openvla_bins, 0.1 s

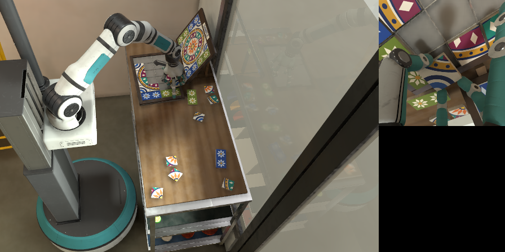R -80 -243 1921, 1 52 85, 96 -26 14, 53, tips 0 -35 147, 106 -34 136, 21 27 147, -20 28 147, -99 -32 140. Base. Camera 1539, 9 -55 -83

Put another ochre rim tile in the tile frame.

128 128 129 128 129 130 62 128 128 128 128 128 128 128 128 128 128 128 128 128 128 128 128 128 128
